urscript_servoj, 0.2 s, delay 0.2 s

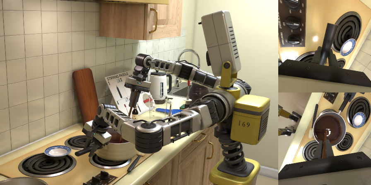R joints 103 -4 -79 71 -83 89 -58, 432 138 241, 9 24 -97, 69 69 23, 9. L joints 67 80 -68 109 -108 71 122, 465 402 93, 41 4 -91, 91 2 42, 23. Torso joints 466. Base. Camera -375 1341 673, 52 -81 -25, -83 -55 4
servoj([1.7996, -0.0744, -1.3710, 1.2445, -1.4438, 1.5560, -1.0086]) # right
rq_move(235) # right
servoj([1.1673, 1.4001, -1.1814, 1.9063, -1.8850, 1.2312, 2.1311]) # left
rq_move(202) # left
set_torso([0.466])
set_base([0.000, 0.000, 0.0000])

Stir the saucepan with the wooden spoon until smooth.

servoj([1.7901, -0.1538, -1.3526, 1.2021, -1.4138, 1.5445, -0.9729]) # right
rq_move(255) # right
servoj([1.1672, 1.3995, -1.1813, 1.9063, -1.8860, 1.2310, 2.1369]) # left
rq_move(215) # left
set_base([0.000, 0.000, -0.0001])
